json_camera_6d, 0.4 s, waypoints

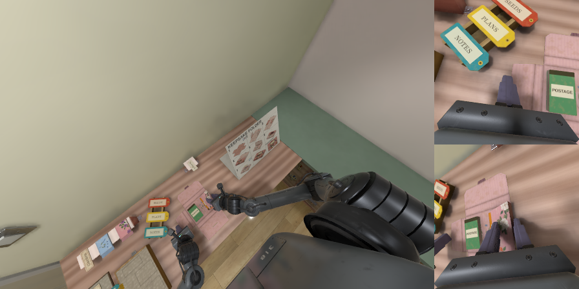R -36 315 843, -57 16 81, 71 -41 58, 32. L -208 454 781, -45 3 89, 74 -54 39, 0. Base. Camera 923, 0 -44 -90
{"right": {"position": [-0.036, 0.315, 0.843], "rotation": [-0.423, -0.898, -0.123, 0.707, -0.412, 0.576], "gripper": 0.032}, "left": {"position": [-0.208, 0.454, 0.781], "rotation": [-0.496, -0.841, -0.217, 0.745, -0.540, 0.392], "gripper": 0.000}, "base": [0.000, 0.000, 0.000]}

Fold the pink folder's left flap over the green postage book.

{"right": {"position": [-0.034, 0.319, 0.850], "rotation": [-0.437, -0.891, -0.124, 0.712, -0.427, 0.558], "gripper": 0.029}, "left": {"position": [-0.209, 0.457, 0.783], "rotation": [-0.496, -0.840, -0.219, 0.748, -0.542, 0.384], "gripper": 0.000}, "base": [0.000, 0.000, 0.000]}
